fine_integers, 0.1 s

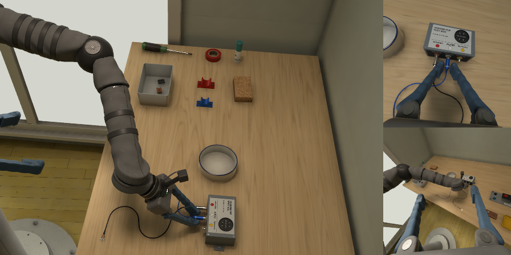R 424 -86 423, 55 66 -50, 75 -66 -5, 124. L 748 68 31, 64 14 -75, 21 -98 0, 16. Camera 871 -519 1103, -16 64 -75, 96 28 4
42385,-8623,42266,-21986,-9497,-12283,12400,74821,6758,3129,-28600,-3045,-10747,1640

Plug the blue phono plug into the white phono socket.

42408,-8619,42256,-21989,-9496,-12281,12400,74794,6779,3406,-28620,-3047,-10674,2418
